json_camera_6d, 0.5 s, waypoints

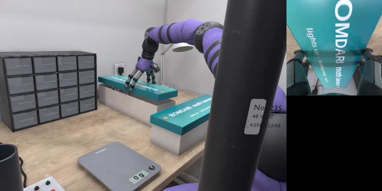R -16 -49 997, -24 86 45, -73 16 -67, 126, tips 19 -77 144, 18 74 146, -18 74 146, -18 -76 145. Camera 1192, 5 -96 -28
{"arm": {"position": [-0.016, -0.049, 0.997], "rotation": [0.647, 0.487, -0.587, -0.725, 0.156, -0.671], "gripper": 0.126, "thumb": [0.019, -0.077, 0.144], "index": [0.018, 0.074, 0.146], "middle": [-0.018, 0.074, 0.146], "ring": [-0.018, -0.076, 0.145]}}

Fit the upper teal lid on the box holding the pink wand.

{"arm": {"position": [-0.018, -0.046, 0.999], "rotation": [0.648, 0.495, -0.579, -0.722, 0.156, -0.675], "gripper": 0.121, "thumb": [0.019, -0.068, 0.147], "index": [0.018, 0.062, 0.149], "middle": [-0.018, 0.060, 0.150], "ring": [-0.018, -0.060, 0.150]}}
